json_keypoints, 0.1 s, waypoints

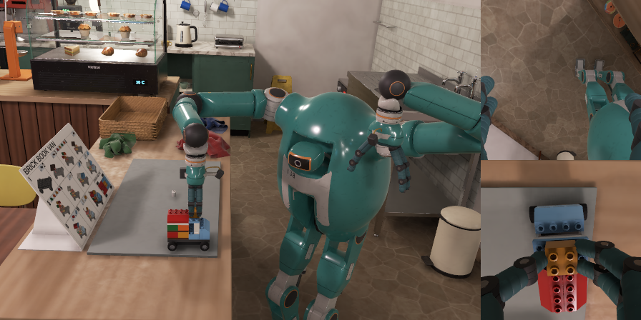R 500 -135 132, 2 3 -100, 67 74 3, 25, tips 0 -21 145, 12 22 146, -12 22 146. L 285 319 340, 0 0 -100, 0 -100 0, 126, tips 0 75 145, 12 -74 147, -12 -74 147. Base. Camera 1292 769 807, -68 -62 -39, -69 72 5
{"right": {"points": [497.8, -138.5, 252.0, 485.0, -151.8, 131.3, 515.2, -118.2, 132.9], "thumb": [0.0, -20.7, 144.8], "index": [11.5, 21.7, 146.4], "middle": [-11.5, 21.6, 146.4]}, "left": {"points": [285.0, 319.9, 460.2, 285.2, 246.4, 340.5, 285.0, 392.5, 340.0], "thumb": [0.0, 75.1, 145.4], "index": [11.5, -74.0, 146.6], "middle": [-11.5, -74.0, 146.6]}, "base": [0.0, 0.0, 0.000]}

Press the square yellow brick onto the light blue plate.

{"right": {"points": [498.1, -138.4, 242.1, 489.9, -146.4, 121.6, 510.3, -123.6, 122.6], "thumb": [0.0, 3.8, 133.5], "index": [11.5, 0.3, 138.5], "middle": [-11.5, 0.2, 138.4]}, "left": {"points": [285.5, 318.7, 459.8, 285.4, 246.1, 339.6, 285.2, 392.2, 340.1]}, "base": [-0.3, 0.1, 0.000]}
